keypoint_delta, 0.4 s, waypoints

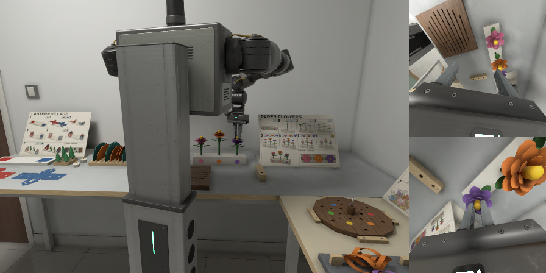R 177 313 1272, 0 100 0, -83 0 55, 15. L -38 161 1224, 17 98 -11, 56 0 83, 80. Base. Camera 474, 0 24 97, 100 1 0

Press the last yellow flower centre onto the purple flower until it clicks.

R501510500495500502504500496 L500501503502500497502499497 B500500500
